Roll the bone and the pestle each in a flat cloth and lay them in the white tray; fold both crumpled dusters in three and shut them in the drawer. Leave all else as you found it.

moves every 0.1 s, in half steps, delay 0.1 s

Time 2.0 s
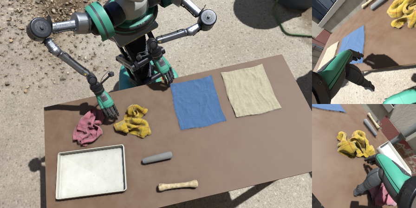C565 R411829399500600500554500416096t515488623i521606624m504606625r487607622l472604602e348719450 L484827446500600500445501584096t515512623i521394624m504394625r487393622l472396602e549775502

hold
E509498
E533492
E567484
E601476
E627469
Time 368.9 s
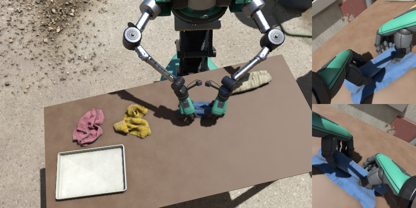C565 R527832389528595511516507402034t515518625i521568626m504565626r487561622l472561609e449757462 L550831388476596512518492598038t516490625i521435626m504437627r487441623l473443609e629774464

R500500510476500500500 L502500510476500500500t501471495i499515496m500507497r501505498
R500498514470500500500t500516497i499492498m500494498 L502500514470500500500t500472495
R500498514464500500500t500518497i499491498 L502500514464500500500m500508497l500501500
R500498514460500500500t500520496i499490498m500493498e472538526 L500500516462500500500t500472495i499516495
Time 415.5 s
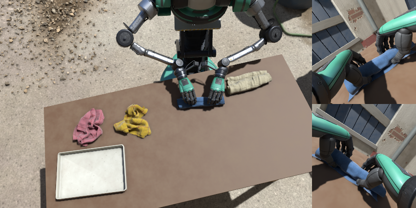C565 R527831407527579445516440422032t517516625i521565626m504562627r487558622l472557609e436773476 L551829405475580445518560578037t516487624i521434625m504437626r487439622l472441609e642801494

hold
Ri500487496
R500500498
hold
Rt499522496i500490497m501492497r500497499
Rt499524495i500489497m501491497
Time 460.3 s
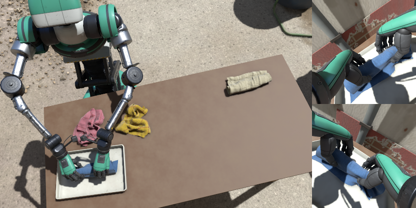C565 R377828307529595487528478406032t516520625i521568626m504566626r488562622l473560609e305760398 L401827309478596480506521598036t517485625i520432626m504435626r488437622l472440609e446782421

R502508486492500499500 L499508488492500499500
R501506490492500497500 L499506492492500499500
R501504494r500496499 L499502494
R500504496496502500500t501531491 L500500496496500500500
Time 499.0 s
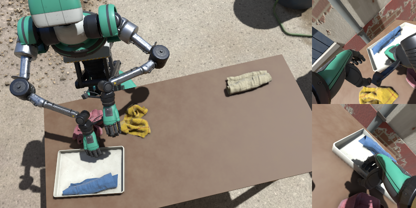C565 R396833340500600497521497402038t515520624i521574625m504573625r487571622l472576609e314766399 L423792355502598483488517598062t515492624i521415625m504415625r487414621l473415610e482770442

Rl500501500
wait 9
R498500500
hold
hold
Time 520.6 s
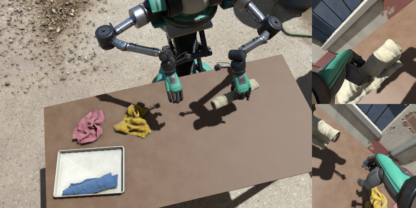C565 R504790395504599487527486405040t515519624i521574625m504574625r487574622l472577609e417751461 L579794395502600494473507596026t518485625i520442626m503446627r488449622l472412609e628772481

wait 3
B500498500
B500497499
B500495499
B500494499
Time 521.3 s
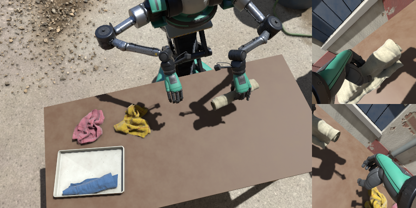C565 R504790395503599487527486405040t515519624i521574625m504574625r487574622l472577609e417751460 L579794394502600493473507596026t518485625i520442626m503446627r488449622l472412609e628772481

B501493499
B501492498
B501491498
B500490498
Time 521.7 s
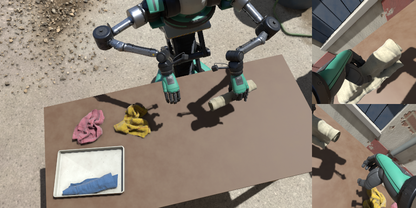C565 R500790394503599487527486405040t515519624i521574625m504574625r487574622l472577609e414751460 L575794393502600493473507596026t518485625i520442626m503446627r488449622l472412609e625772479

B500490498
B500489498
B501489498
B501489498
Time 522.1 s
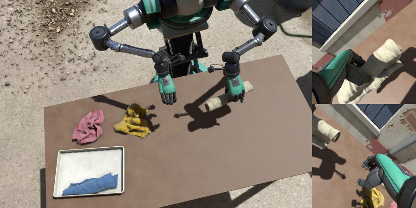C565 R496790393503599487526486404040t515519624i521574625m504574625r487574622l472577609e410751459 L570794392502600493474507596026t518485625i520442626m503446627r488449622l472412609e621772478

B501489498
B501489498
B501489498
B500490498
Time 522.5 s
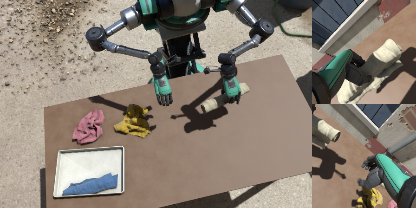C565 R491790392503599487526486404040t515519624i521574625m504574625r487574622l472577609e405751458 L566794390502600493474507596026t518485625i520442626m503446627r488449622l472412609e616772476

B500490498
B500491498
B501492498
B501494499
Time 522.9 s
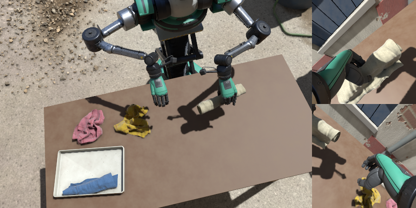C565 R486790391503599486525486404040t515519624i521574625m504574625r487574622l472577609e401751458 L561794389502600493475507597026t518485625i520442626m503446627r488449622l472412609e612772474

B501495499
B500496499
hold
B500499500
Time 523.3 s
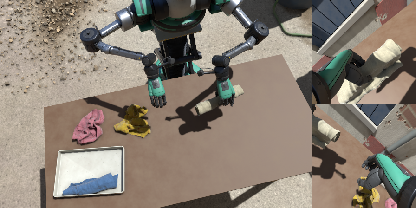C565 R483790390503599487525486404040t515519624i521574625m504574625r487574622l472577609e398751458 L558794387502600493475507597026t518485625i520442626m503446627r488449622l472412609e610772473

B500499500
B500498500
B500497499
B500496499
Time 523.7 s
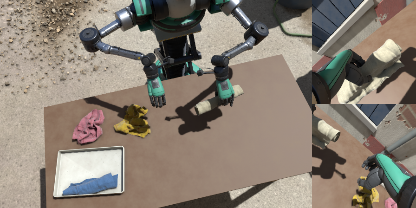C565 R483790390503599486525486404040t515519624i521574625m504574625r487574622l472577609e398751458 L558794387502600493475507597026t518485625i520442626m503446627r488449622l472412609e609772473

B500495499
B500494499
B501492499
B501491498
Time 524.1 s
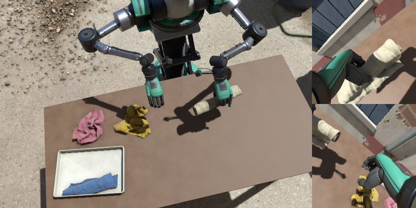C565 R481790390503599486524486404040t515519624i521574625m504574625r487574622l472577609e396751457 L555794387502600493475507597026t518485625i520442626m503446627r488449622l472412609e607772472

B501491498
B500490498
B500489498
B501489498
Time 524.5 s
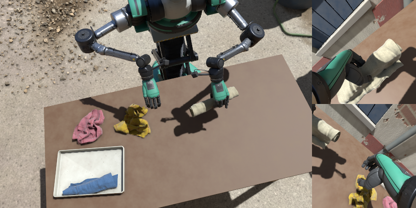C565 R476790388503599487524486404040t515519624i521574625m504574625r487574622l472577609e392751457 L551794385502600493476507597026t518485625i520442626m503446627r488449622l472412609e604772470

B501489498
B501489498
B500489498
B501489497
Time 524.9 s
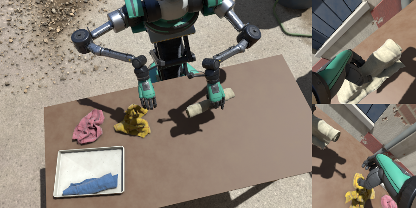C565 R471790387503599486523486404040t515519624i521574625m504574625r487574622l472577609e387751456 L546794384502600493477507597026t518485625i520442626m503446627r488449622l472412609e599772468

B501489498
B501489498
B500490498
B500491498
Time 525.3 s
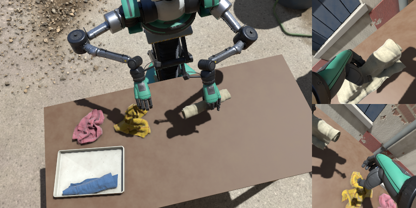C565 R466790386503599486523486404040t515519624i521574625m504574625r487574622l472577609e383751455 L541794382502600493477507597026t518485625i520442626m503446627r488449622l472412609e594772466

B500493498
B501494499
B501494499
B500495499
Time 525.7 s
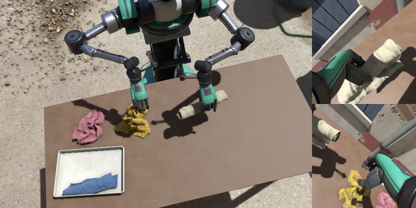C565 R462790386503599486522486403040t515519624i521574625m504574625r487574622l472577609e379751455 L537794381502600493478507597026t518485625i520442626m503446627r488449622l472412609e591772465

B500497499
B500498500
hold
hold
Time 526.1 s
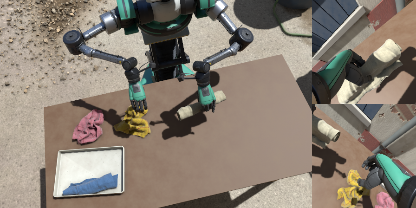C565 R460790385503599486522486403040t515519624i521574625m504574625r487574622l472577609e378751455 L535794381502600493478507597026t518485625i520442626m503446627r488449622l472412609e589772464

B500499499
B500497499
B500495499
B501494499
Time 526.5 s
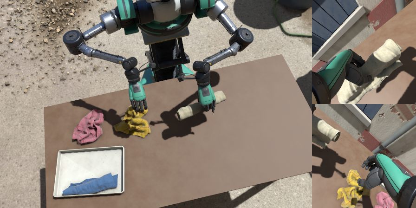C565 R460790385503599486522486403040t515519624i521574625m504574625r487574622l472577609e377751455 L535794380502600493478507597026t518485625i520442626m503446627r488449622l472412609e589772464

B501493498
B501492498
B500491498
B500490499
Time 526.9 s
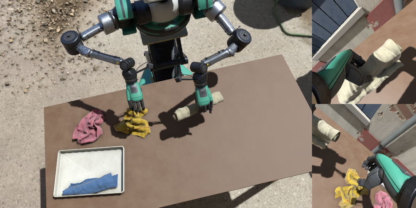C565 R457790384503599486522486403040t515519624i521574625m504574625r487574622l472577609e374751454 L532794379502600493478507597026t518485625i520442626m503446627r488449622l472412609e586772463

B500489498
B501489498
B501489498
B501489498
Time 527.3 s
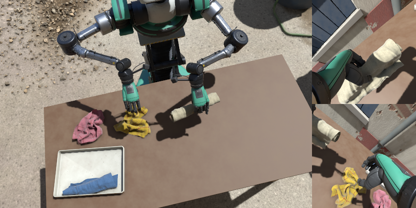C565 R452790384503599486521486403040t515519624i521574625m504574625r487574622l472577609e370751454 L527794378502600493479507597026t518485625i520442626m503446627r488448622l472412609e582772461

B500489498
B501489497
B501489498
B501489498
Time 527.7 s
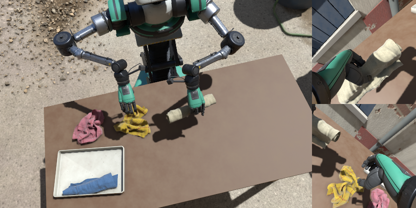C565 R447790383503599486520486403040t515519624i521574625m504574625r487574622l472577609e365751454 L522794377502600493479507598026t518485625i520442626m503446627r488448622l472412609e577772460

B500490498
B500490498
B500491498
B501492499
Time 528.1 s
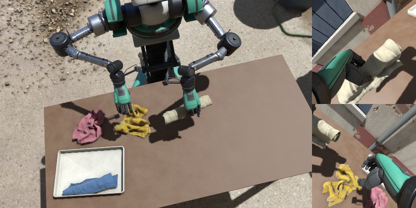C565 R442790382503599486520486403040t515519624i521574625m504574625r487574622l472577609e360751453 L517794375502600493480507598026t518485625i520442626m503446627r488448622l472412609e573772458

B501494499
B501495499
B500496499
B500497499
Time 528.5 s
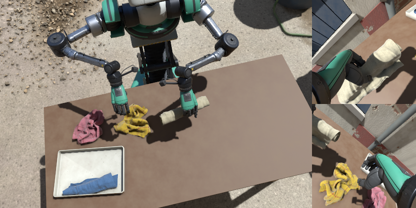C565 R439790381503599486520486403040t515519624i521574625m504574625r487574622l472577609e358751453 L514794374502600493480507598026t518485625i520442626m503446627r488448622l472412609e570772457

hold
hold
B500499500
B500497500
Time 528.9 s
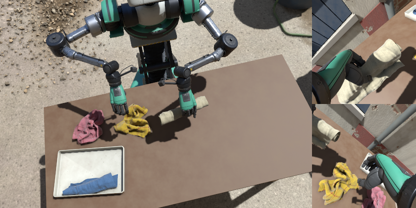C565 R438790381503599486519486403040t515519624i521574625m504574625r487574622l472577609e357751453 L512794374502600493480507598026t518485625i520442626m503446627r488448622l472412609e569772456

B500496499
B500495499
B500494499
B501493499
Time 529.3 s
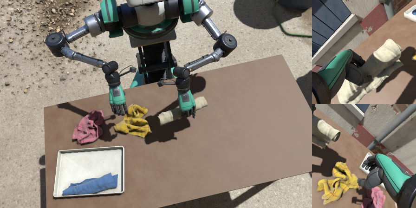C565 R436790381502599486519486403040t515519624i521574625m504574625r487574622l472577609e355751453 L511794374502600493481507598026t518485625i520442626m503446627r488448622l472412609e567772456

B501492498
B501491498
B500490498
B500490498
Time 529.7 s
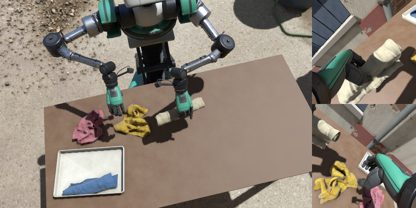C565 R433790380502599486519486403040t515519624i521574625m504574625r487574622l472577609e352751452 L508794373501600493481507598026t518485625i520442626m503446627r488448622l472412609e564772455

B500489498
B501489498
B501489498
B501489497
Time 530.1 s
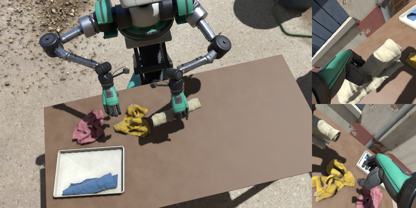C565 R428790379502599486518486403040t515519624i521574625m504574625r487574622l472577609e347751452 L502794372501600493482507598026t518485625i520442626m503446627r488448622l472412609e559772453

B501488498
B501489498
B500489498
B500490498
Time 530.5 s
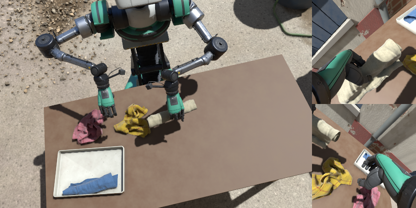C565 R423790378502599486518486403040t515519624i521574625m504574625r487574622l472577609e343751451 L497794370501600493482507598026t518485625i520442626m503446627r488448622l472412609e555772451

B500491498
B501492498
B501493498
B501494499
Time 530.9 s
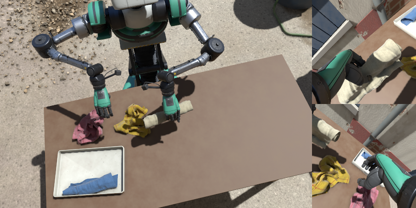C565 R418790378502599486517486402040t515519624i521574625m504574625r487574622l472577609e339751452 L492794369501600493483507598026t518485625i520442626m503446627r488448622l472412609e551772450

B500495499
B500496499
B500497500
hold
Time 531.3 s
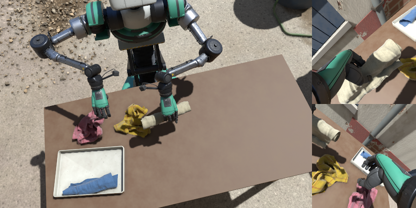C565 R415790377502599486517486402040t515519624i521574625m504574625r487574622l472577609e336751451 L490794368501600493483507598026t518485625i520442626m503446627r488448622l472412609e548772449

hold
B500499499
B500497499
B500495499
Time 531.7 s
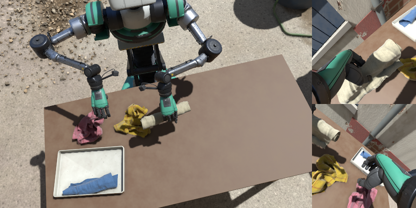C565 R415790377502599486517486402040t515519624i521574625m504574625r487574622l472577609e336751451 L490794368501600493483507598026t518485625i520442626m503446627r488448622l472412609e548772449

B500494499
B501493499
B501492498
B501491498
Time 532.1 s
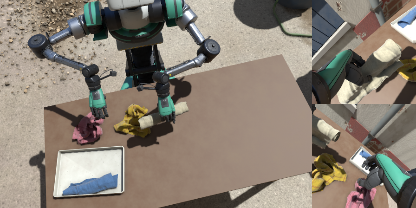C565 R412790377502599486516486402040t515519624i521574625m504574625r487574622l472577609e333751451 L487794368501600493483507598026t518485625i520442626m503446627r488448622l472412609e546772448

B500491498
B500490498
B500489498
B501488498
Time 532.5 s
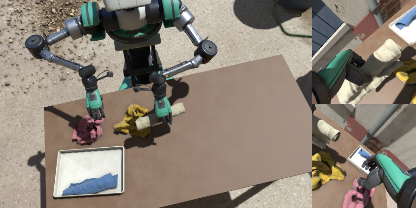C565 R408790376502599486516486402040t515519624i521574625m504574625r487574622l472577609e330751451 L483794367501600493484507598026t519485625i520442626m503446627r488448622l472412609e542772447

B501489498
B501489498
B501489498
B501489498
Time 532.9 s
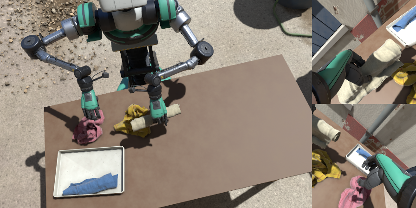C565 R403790375502599486515486402040t515519624i521574625m504574625r487574622l472577609e325751451 L477794365501600493485507599026t519485625i520442626m503446627r488448622l472412609e537772445

B500490498
B500491498
B500492498
B501493498
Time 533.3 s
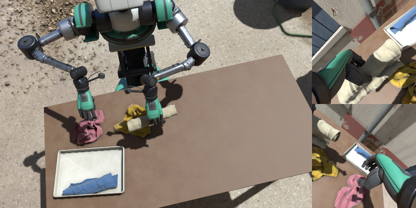C565 R398790375502599486515486402040t515519624i521574625m504574625r487574622l472577609e320751450 L472794365501600493485507599026t519485625i520442626m503446627r488448622l472412609e532772444

B501494499
B501495499
B500496499
hold
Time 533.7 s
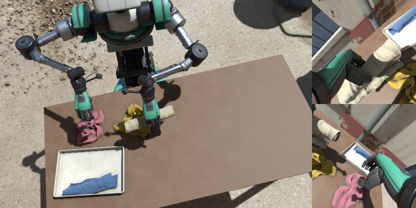C565 R395790374502599486514486402040t515519624i521574625m504574625r487574622l472577609e318751450 L469794364501600493485507599026t519485625i520442626m503446627r488448622l472412609e530772443

hold
B500499500
B500498500
B500496500
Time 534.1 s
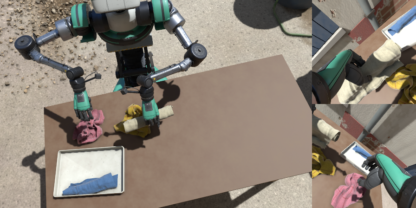C565 R394790374502599486514486402040t515519624i521574625m504574625r487574622l472577609e317751450 L468794364501600493486507599026t519485625i520442626m503446627r488448622l472412609e529772443

B500495499
B500494499
B501493498
B501491498
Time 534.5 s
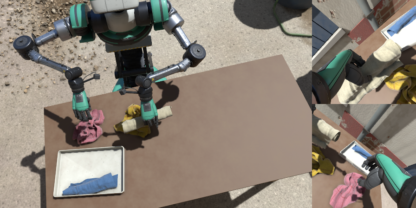C565 R392790374502599486514486402040t515519624i521574625m504574625r487574622l472577609e315751450 L466794363501600493486507599026t519485625i520442626m503446627r488448622l472412609e527772442

B501490498
B500490498
B500490498
B500489498
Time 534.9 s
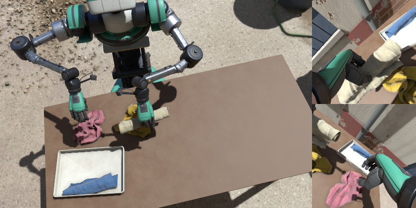C565 R388790373502599486514486402040t515519624i521574625m504574625r487574622l472577609e311751450 L462794362501600493486507599026t519485625i520442626m503446627r488448622l472412609e523772441

B501489498
B501489498
B501489498
B501489498
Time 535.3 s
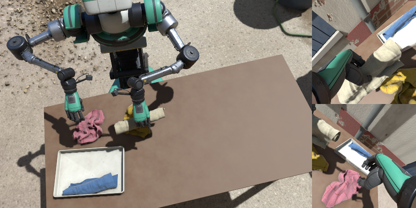C565 R383790373502599486513486402040t515519624i521574625m504574625r487574622l472577609e306751450 L457794361501600493487507599026t519485625i520442626m503446627r488448622l472412609e518772440

B501489498
B500490498
B500491498
B500492498
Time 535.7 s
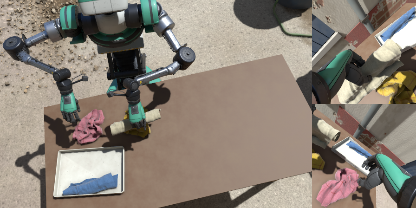C565 R378790372502599486512486402040t515519624i521574625m504574625r487574622l472577609e302751450 L452794360501600493487507599026t519485625i520442626m503446627r488448622l472412609e514772438

B501493499
B501495499
B500496499
hold
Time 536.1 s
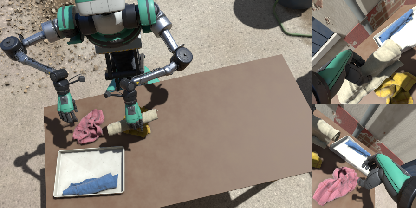C565 R374790372502599486512486402040t515519624i521574625m504574625r487574622l472577609e299751450 L448794360501600493488507599026t519485625i520442626m503446627r488448622l472412609e511772437

B500498500
hold
B500498500
B500497499
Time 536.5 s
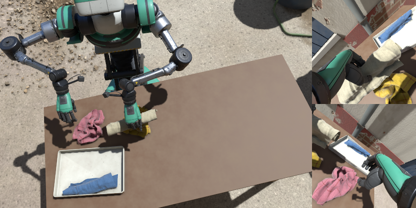C565 R373790372501599486512486402040t515519624i521574625m504574625r487574622l472577609e298751450 L447794360501600493488507599026t519485625i520442626m503446627r488448622l472412609e510772437

B500496499
B501495499
B501493499
B501492498
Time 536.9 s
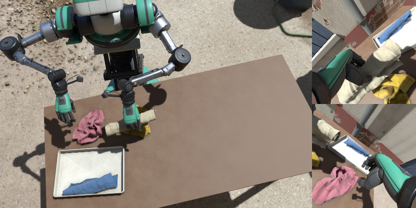C565 R372790372501599486512486402040t515519624i521574625m504574625r487574622l472577609e296751450 L446794359501600493488507599026t519485625i520442626m503446627r488448622l472412609e508772437

B500491498
B500491498
B500490498
B501489498
